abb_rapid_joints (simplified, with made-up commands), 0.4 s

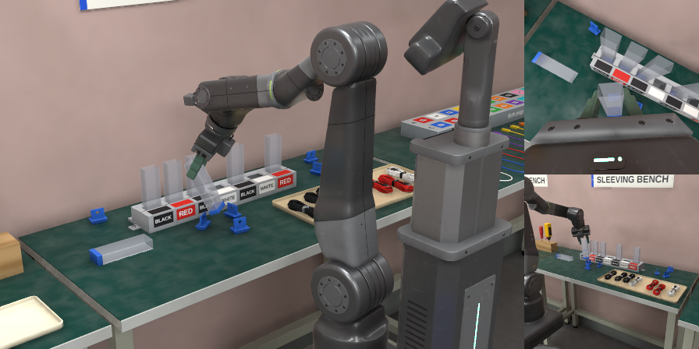R joints -7 10 93 7 45 -30, 540 18 159, 50 16 -85, 51 -85 14, 40. Torso joints 227. Base. Camera -789 907 739, 73 -59 -35, -63 -77 -1
MoveAbsJ [-7.4,10.1,93.3,7.5,45.5,-29.5], v10, fine, tool0;
g_MoveTo 39.8;
Set_torso [227.0];
Set_base [0.0,0.0,0.0];

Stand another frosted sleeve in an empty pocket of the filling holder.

MoveAbsJ [6.1,13.4,91.7,18.4,25.4,-27.1], v400, fine, tool0;
g_MoveTo 37.0;
Set_base [0.1,0.0,0.0];
